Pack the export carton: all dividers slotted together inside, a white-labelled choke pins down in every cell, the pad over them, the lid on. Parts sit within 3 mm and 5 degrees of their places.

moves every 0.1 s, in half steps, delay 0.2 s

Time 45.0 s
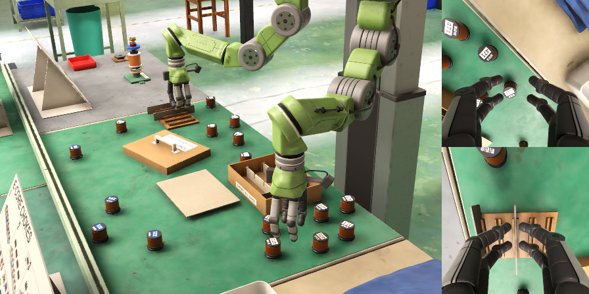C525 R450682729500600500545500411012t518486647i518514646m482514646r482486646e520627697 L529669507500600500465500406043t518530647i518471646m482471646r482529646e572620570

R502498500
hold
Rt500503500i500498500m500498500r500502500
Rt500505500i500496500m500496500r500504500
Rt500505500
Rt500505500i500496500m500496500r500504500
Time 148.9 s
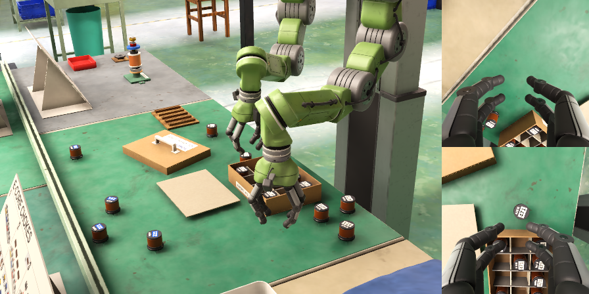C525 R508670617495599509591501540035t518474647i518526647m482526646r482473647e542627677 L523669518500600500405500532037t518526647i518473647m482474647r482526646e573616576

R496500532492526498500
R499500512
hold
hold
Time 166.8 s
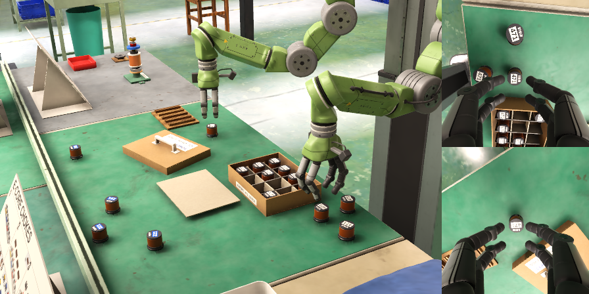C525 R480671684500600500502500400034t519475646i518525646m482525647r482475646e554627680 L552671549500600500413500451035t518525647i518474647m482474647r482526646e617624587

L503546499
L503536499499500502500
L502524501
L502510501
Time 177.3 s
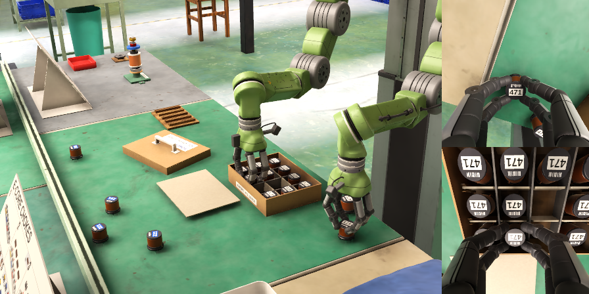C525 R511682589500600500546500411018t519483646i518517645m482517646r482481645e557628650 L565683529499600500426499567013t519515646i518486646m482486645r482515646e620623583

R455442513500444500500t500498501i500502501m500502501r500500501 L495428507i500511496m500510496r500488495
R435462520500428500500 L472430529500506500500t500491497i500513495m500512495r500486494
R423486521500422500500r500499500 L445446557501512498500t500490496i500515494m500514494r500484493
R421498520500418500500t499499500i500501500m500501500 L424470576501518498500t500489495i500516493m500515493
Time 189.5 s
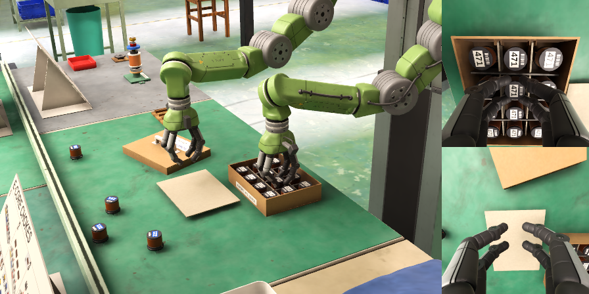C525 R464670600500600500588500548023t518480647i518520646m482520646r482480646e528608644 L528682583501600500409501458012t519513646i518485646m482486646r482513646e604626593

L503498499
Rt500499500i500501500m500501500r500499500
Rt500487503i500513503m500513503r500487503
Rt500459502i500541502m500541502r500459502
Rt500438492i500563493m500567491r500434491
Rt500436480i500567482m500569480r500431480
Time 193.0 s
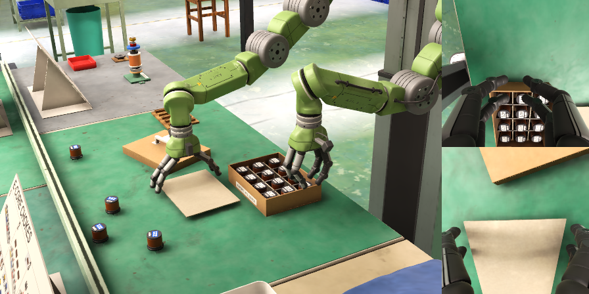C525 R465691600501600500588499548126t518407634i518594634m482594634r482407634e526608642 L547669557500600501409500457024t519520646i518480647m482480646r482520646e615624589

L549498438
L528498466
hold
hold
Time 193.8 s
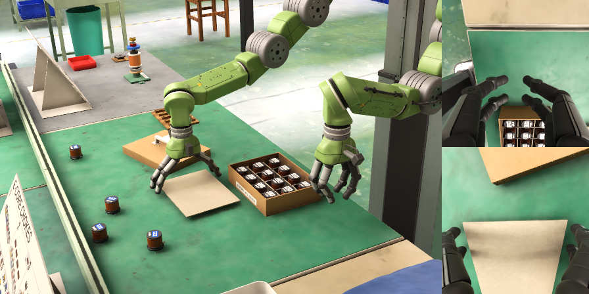C525 R464691600500600500588500548126t518407634i518594634m482594634r482407634e526608642 L559669541500600500409500458024t519520646i518480647m482480646r482520646e619624586

hold
Rt500507505i500495504m500495504r500506504
L501498503
Rr500505504
Rt500505503i500494504m500495503r500504503
Rt500504503i500493505m500493505r500503503
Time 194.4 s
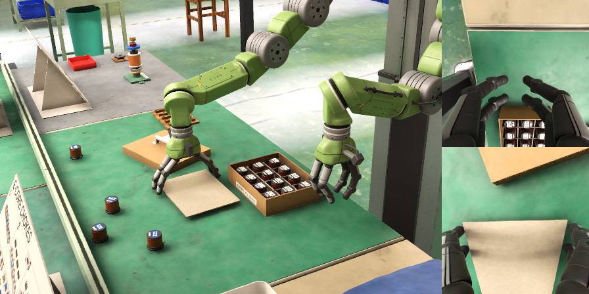C525 R464691600500600500588500548126t518412638i518590637m482590637r482412637e526608642 L559669541500600500409500458024t519520646i518480647m482480646r482520646e619624586

Rr500504503
Rt500498499i500499500m500499500r500505503
Rt500502501i500494503m500494502
Rt500508503i500486506m500487505r500512505
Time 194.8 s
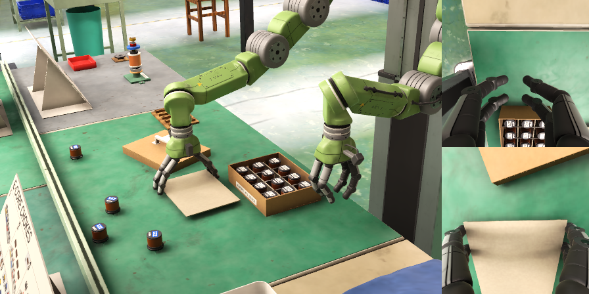C525 R464691600500600500588500548126t518415640i518586640m482586640r482414640e526608642 L559669541500600500409500458024t519520646i518480647m482480646r482520646e619624586

Rt500514506i500477509m500478509r500521508
R502490501t500514506i500476509m500477509r500523509
R504478502r500522508
R502456501
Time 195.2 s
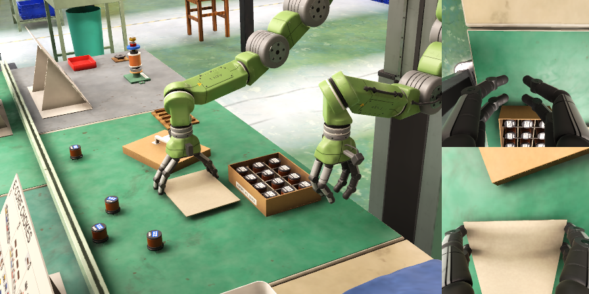C525 R464691600500600500588500548126t518416640i518585640m482584640r482416640e526608642 L559669541500600500409500458024t519520646i518480647m482480646r482520646e619624586

R502436501i500478508m500479508
R521430502
R556440507502502501500
R587462510
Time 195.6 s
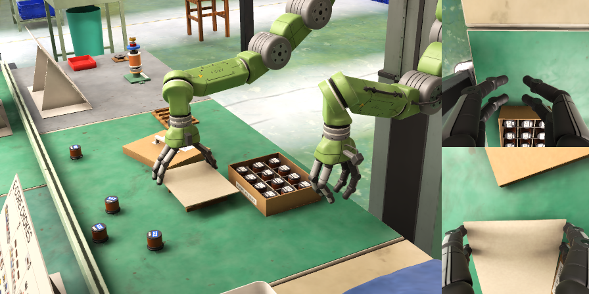C525 R464681600500600499588500548126t518416640i518584641m482584640r482416640e528609643 L559669541500600500409500458024t519520646i518480647m482480646r482520646e619624586

R607482509501502498500
R615496511501502498500
R619500512501502498500
R617502512501502498500
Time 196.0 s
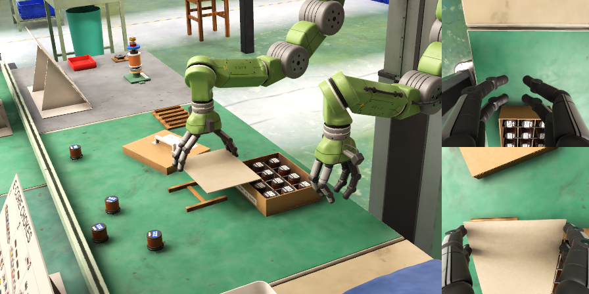C525 R482674601499600500589501546126t518416640i518584641m482584640r482416640e541618649 L559669541500600500409500458024t519520646i518480647m482480646r482520646e619624586

R618502510501502498500
R610502508501502498500
R598502510501502498500
R570500509
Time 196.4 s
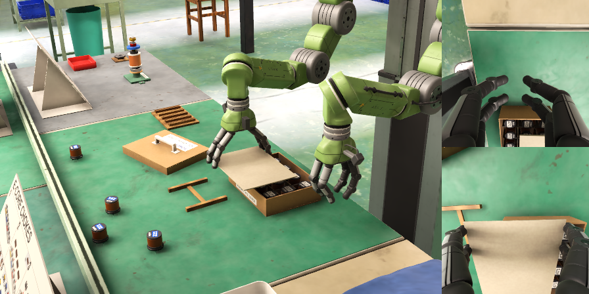C525 R506674604499600500589501545126t518416640i518584641m482584640r482416640e557626657 L559669541500600500409500458024t519520646i518480647m482480646r482520646e619624586

R535500504i500479508r500523508
hold
hold
hold
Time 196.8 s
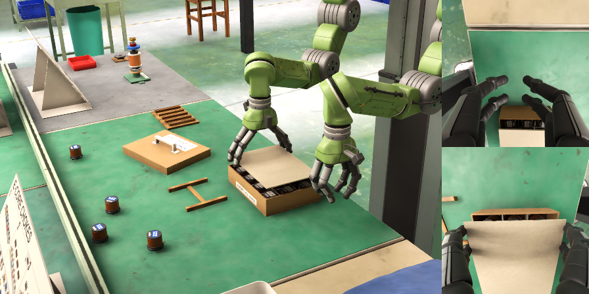C525 R518674605499600500590501544126t518416640i518584640m482584640r482416640e566629663 L559669541500600500409500458024t519520646i518480647m482480646r482520646e619624586

hold
R504508500507500503500
R505516498515500506500
R506516496513500506500
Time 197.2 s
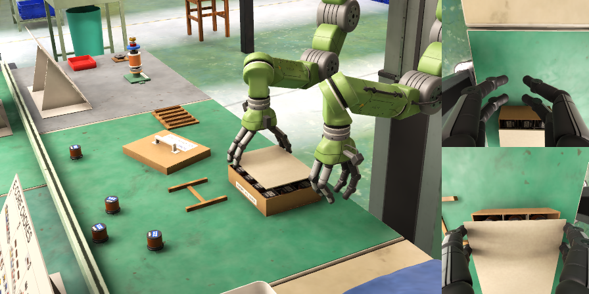C525 R517674605499600500590500544126t518416640i518584640m482584640r482416640e566628663 L559669541500600500409500458024t519520646i518480647m482480646r482520646e619624586

R503512499507500503500
R502506501504500502500
hold
hold
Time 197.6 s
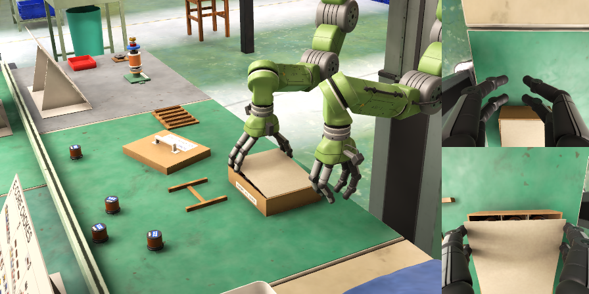C525 R518678604496600509590500544126t518416640i518584640m482584640r482416640e565628660 L559669541500600500409500458024t519520646i518480647m482480646r482520646e619624586

R501500503
Rt500509504i500484506m500485506r500518507
Rt500503502i500495503m500495503r500506503
Rt500499500i500501500m500501500r500499500
Rt500499499i500501499m500501499r500499499
Rt500498498i500501498m500501498r500498498
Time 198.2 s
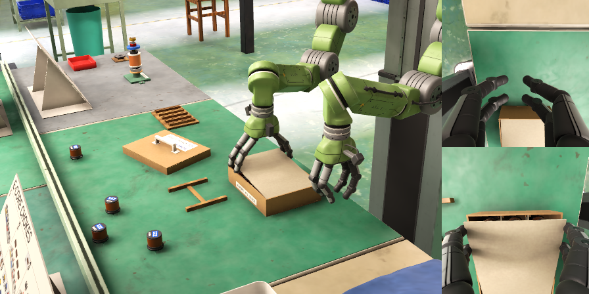C525 R518678604496600509590500544126t518416640i518585640m482584640r482416640e565628660 L559669541500600500409500458024t519520646i518480647m482480646r482520646e619624586

Rt500498498i500502498m500502498r500498498
Rt500494495i500506495m500506495r500494495
Rt500493495i500507495m500508495r500493495
Rm500506497r500495497
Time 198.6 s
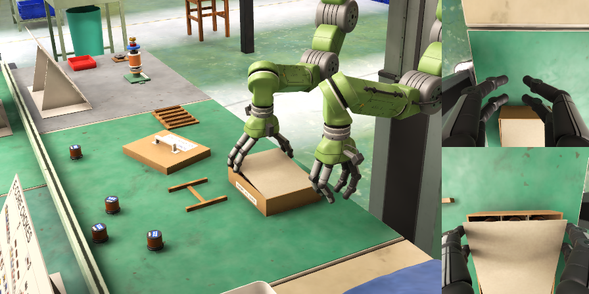C525 R518678604496600509590500544126t518413639i518587638m482586638r482413638e565628660 L559669541500600500409500458024t519520646i518480647m482480646r482520646e619624586

Ri500503498
R502496501
R502488501
R502476501
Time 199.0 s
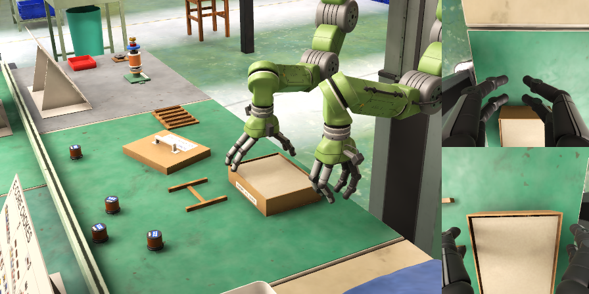C525 R518678604496600509590500544126t518406634i518593634m482594634r482407634e565628660 L559669541500600500409500458024t519520646i518480647m482480646r482520646e619624586

R501466503
R501462503r500499500
R499474502
hold
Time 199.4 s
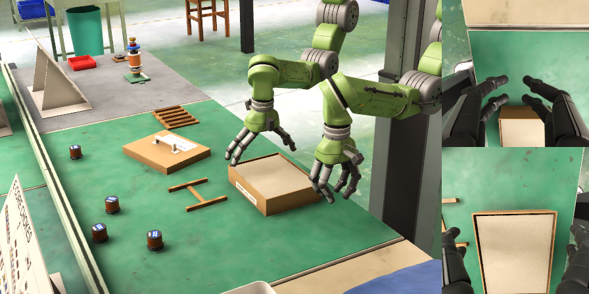C525 R518673604496600509590500544126t518406633i518593634m482594634r482407634e565627660 L559669541500600500409500458024t519520646i518480647m482480646r482520646e619624586

hold
R502498501
hold
R489498510t500507505i500494505m500496502r500504502
R465498524500498500500t500513509i500488508m500491506r500509506
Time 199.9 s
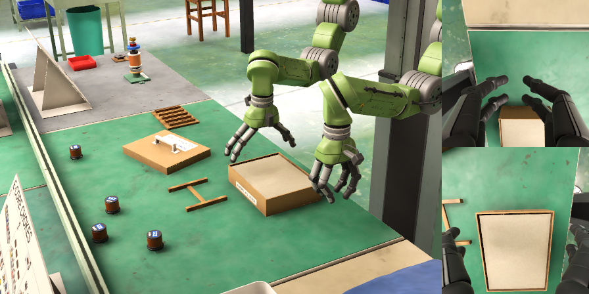C525 R518671604496600509590500544126t518406633i518593634m482594634r482406634e565626659 L559669541500600500409500458024t519520646i518480647m482480646r482520646e619624586

R445500537498496499500t500513509i500488508m500490506r500510506
R438500543498494499500t500511507i500488508m500489507r500511507
R437500545498492499500t500509506i500489507m500487508r500513508
R435498544497492501500t500508504i500489505m500489507r500512507
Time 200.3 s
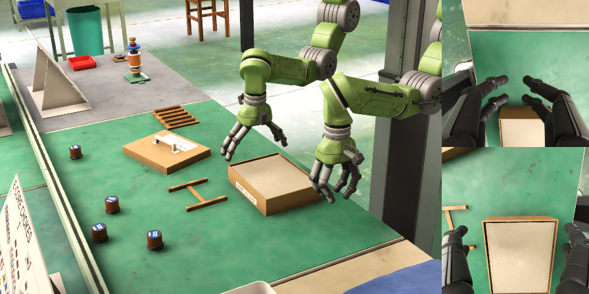C525 R511670608496600508589500545126t518417641i518584640m482587639r482412638e563626660 L559669541500600500409500458024t519520646i518480647m482480646r482520646e619624586

R435498544497492501500t500507502i500487502m500489504r500511504
R437498545498490499500t500507501i500487501m500487502r500512502
R438498543498490499500t500505500i500489500m500489501r500511501
R436496542497490501500t500504500i500489500m500489500r500512500
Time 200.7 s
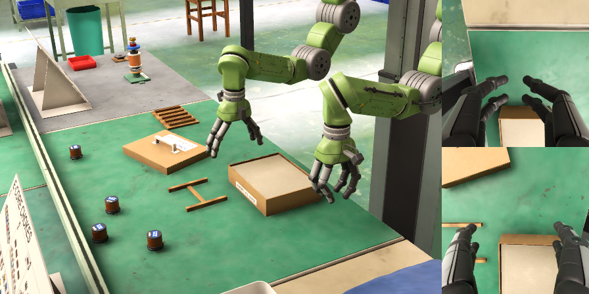C525 R498671617497600506586500550126t518427647i518571647m482574646r482426646e558625661 L559669541500600500409500458024t519520646i518480647m482480646r482520646e619624586

R435498544497490501500t500505500i500489500m500489500r500511500
R437498545498490499500t500509500i500489500m500490500r500511500
R437498545498490499500t500510500i500489500m500489500r500511500
R436498542498492499500t500509500i500489500m500489500r500511500
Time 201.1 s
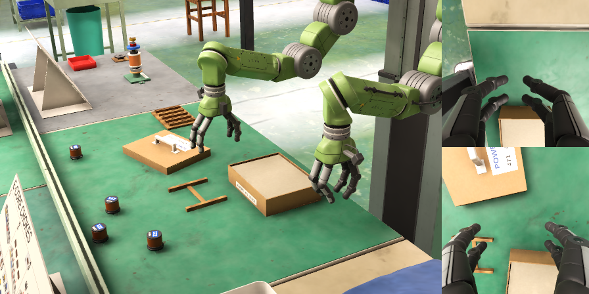C525 R484671626497600504582500557107t518434647i518557647m482560647r482441647e551623662 L559669541500600500409500458024t519520646i518480647m482480646r482520646e619624586

R438498543498492499500t500508500i500489500m500489500r500511500
R436496542497490501500t500508500i500489500m500489500r500511500
R438498543497490501500t500509500i500488500m500489500r500512500
R438498543498492499500t500509500i500488500m500489500r500512500
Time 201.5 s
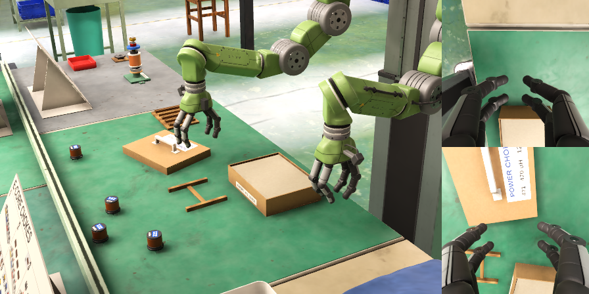C525 R471671634499600503579499562082t518445647i518544647m482547647r482453647e542620663 L559669541500600500409500458024t519520646i518480647m482480646r482520646e619624586

R437498545498492499500t500510500i500488500m500488500r500512500
R435496544498492499500t500509500i500489500m500488500r500512500
R439496541497494501500t500510500i500494500m500489500r500507500
R442496538499496502500t500512500i500496500m500494500r500506500
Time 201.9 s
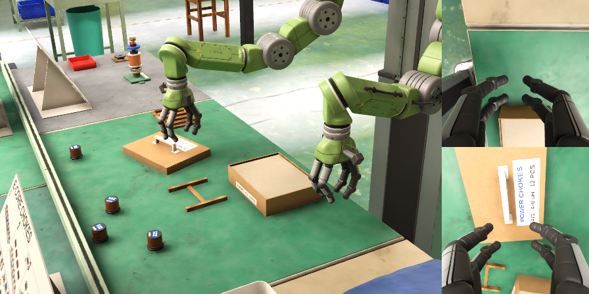C525 R457671643500600501574499567058t518456647i518531647m482534647r482467647e531615664 L559669541500600500409500458024t519520646i518480647m482480646r482520646e619624586

R459498530499496502500t500513500m500495500r500504500
Rt500503499i500497499m500497499r500503499
R498498504t500504499i500492498m500491498r500509498
Rt500504500i500499500m500499500r500501500
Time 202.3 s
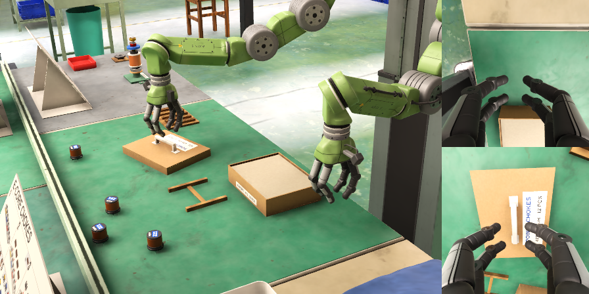C525 R445670651500600500572500570037t518470647i518524647m482525647r482475647e521609666 L559669541500600500409500458024t519520646i518480647m482480646r482520646e619624586

Rt500506499i500495499m500495499r500505499
R503510499t500510498i500490497m500490497r500510497
R503536499t500501500i500503500m500503500r500497500
R503548499t500499501i500506501r500495501
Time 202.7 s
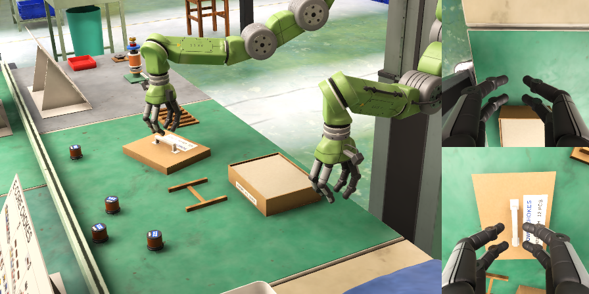C525 R445670651500600500571500570028t518476647i518520646m482520646r482480646e521608667 L559669541500600500409500458024t519520646i518480647m482480646r482520646e619624586

R503540499
R503522499m500504501
hold
hold
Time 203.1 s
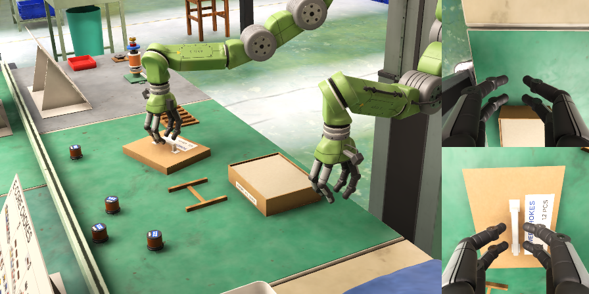C525 R444678651500600500571500570028t518477647i518521646m482521646r482478646e520609667 L559669541500600500409500458024t519520646i518480647m482480646r482520646e619624586

hold
hold
Rt500503500i500498500m500497500r500502500
Rt500506500i500496500m500495500r500504500
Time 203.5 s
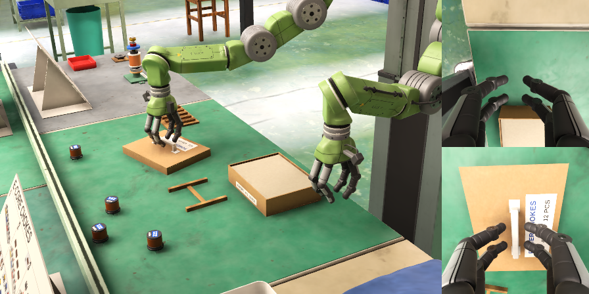C525 R445680651500600500571500570030t518477647i518523646m482523647r482477646e520610667 L559669541500600500409500458024t519520646i518480647m482480646r482520646e619624586

hold
Rt500506500i500496500m500495500r500504500
Rt500506500i500496500m500495500r500504500
Rt500505500i500496500m500495500r500504500
Rt500506500i500496500m500495500r500504500
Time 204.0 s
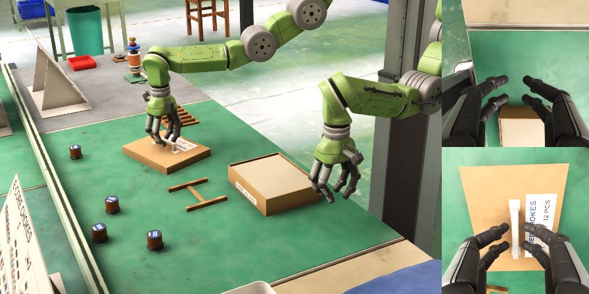C525 R445680651500600500571500570020t518483647i518519646m482518647r482481646e520610667 L559669541500600500409500458024t519520646i518480647m482480646r482520646e619624586

Rt500506500i500496500m500495500r500504500
Rt500501500i500496501m500499500r500504501
Ri500496500r500504500
Ri500501500m500500499r500505500
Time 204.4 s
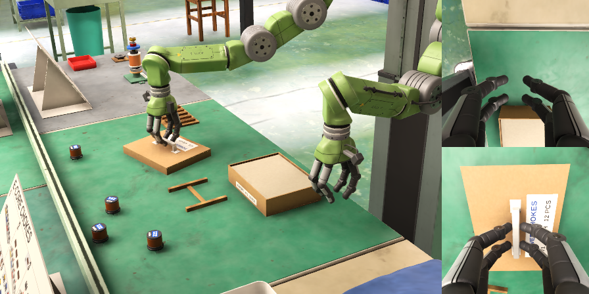C525 R445680651500600500571500570010t518489647i518515646m482514647r482486646e520610667 L559669541500600500409500458024t519520646i518480647m482480646r482520646e619624586

Rt500503499i500498499m500498499r500502499
Rt500509497i500490497m500490497r500508497
Rt500513494i500482492m500482492r500514493
R502496501t500515493i500478490m500478490r500519491
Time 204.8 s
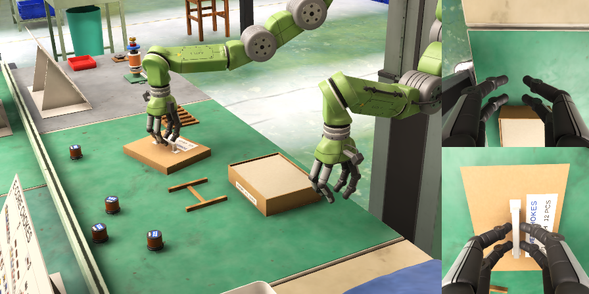C525 R445680651500600500571500570010t518488647i518515647m482514647r482488647e520610667 L559669541500600500409500458024t519520646i518480647m482480646r482520646e619624586

R502480501
R502460501m500480491r500519491
R502434501
R508420497
